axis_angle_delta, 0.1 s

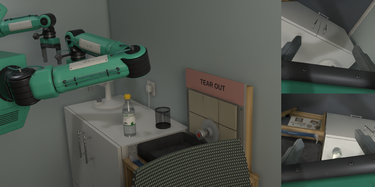R 390 -165 393, 0 0 -100, 0 100 0, 110. L 532 223 443, 0 0 -100, 0 100 0, 110. Base. Camera -658 -1472 822, 71 65 -28, 66 -75 -6

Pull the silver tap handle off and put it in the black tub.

right position: 0.1 -0.4 -0.1; rotation: 0.57 0.05 -0.82 1.2
left position: 0.0 -0.1 0.0
base: 0.0 0.0 0.0
